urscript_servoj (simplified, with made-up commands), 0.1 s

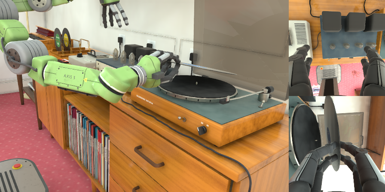R joints 64 9 27 55 -109 88 63, 532 -568 362, 98 17 11, -11 -2 99, 0, tips 18 -3 145, 18 8 146, -18 8 146, -18 -4 145. L joints -26 34 52 41 121 147 -125, 614 -66 449, 23 -12 -97, -4 -99 11, 126, tips 18 74 147, 18 -74 147, -18 -74 147, -18 74 147. Torso joints 611. Camera -17 -1142 520, 58 75 -33, 80 -60 5
right: servoj([1.1110, 0.1564, 0.4653, 0.9592, -1.9059, 1.5282, 1.0988])
right: rq_move(255)
right: set_thumb([0.018, -0.003, 0.145])
right: set_index([0.018, 0.008, 0.146])
right: set_middle([-0.018, 0.008, 0.146])
right: set_ring([-0.018, -0.004, 0.145])
left: servoj([-0.4547, 0.5878, 0.9154, 0.7193, 2.1096, 2.5683, -2.1802])
left: rq_move(0)
left: set_thumb([0.018, 0.074, 0.147])
left: set_index([0.018, -0.074, 0.147])
left: set_middle([-0.018, -0.074, 0.147])
left: set_ring([-0.018, 0.074, 0.147])
set_torso([0.611])

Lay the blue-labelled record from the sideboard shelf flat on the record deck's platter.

right: servoj([1.1035, 0.1598, 0.4665, 0.9515, -1.9029, 1.4783, 1.1130])
right: set_thumb([0.018, 0.018, 0.133])
right: set_index([0.018, -0.029, 0.118])
right: set_middle([-0.018, -0.029, 0.119])
right: set_ring([-0.018, 0.028, 0.126])
left: servoj([-0.4548, 0.5873, 0.9164, 0.7191, 2.1090, 2.5690, -2.1807])
